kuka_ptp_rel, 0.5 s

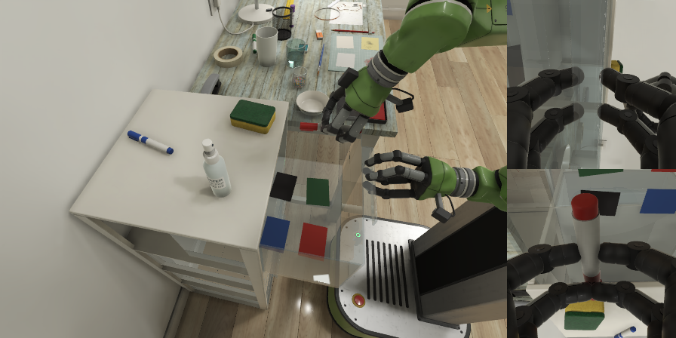R joints -32 -52 56 97 138 98 92, 372 -79 243, 40 0 -91, 0 100 0, 10, tips 18 -14 131, 18 12 131, -18 6 130, -18 -6 130. L joints -105 -34 57 26 62 122 90, 275 -11 187, 100 0 -8, 8 0 100, 12, tips 18 14 145, 18 -14 145, -18 -14 145, -18 14 144. Torso joints 792. Camera 423 334 656, 18 -55 -82, -97 -22 -7

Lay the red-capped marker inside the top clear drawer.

R: PTP_REL {A1 5.96, A2 15.70, A3 -11.01, A4 -15.69, A5 7.77, A6 -15.82, A7 2.72}
R: GRIP(0.0)
R: SET_thumb({thumb_x 0.0, thumb_y 5.6, thumb_z -4.0})
R: SET_index({index_x 0.0, index_y -7.9, index_z -5.7})
R: SET_middle({middle_x 0.0, middle_y -7.0, middle_z -6.3})
R: SET_ring({ring_x 0.0, ring_y 7.0, ring_z -6.8})
L: PTP_REL {A1 -0.03, A2 0.86, A3 0.96, A4 -3.45, A5 0.55, A6 -0.56, A7 1.92}
L: GRIP(0.0)
SET_torso({t1 4.2})
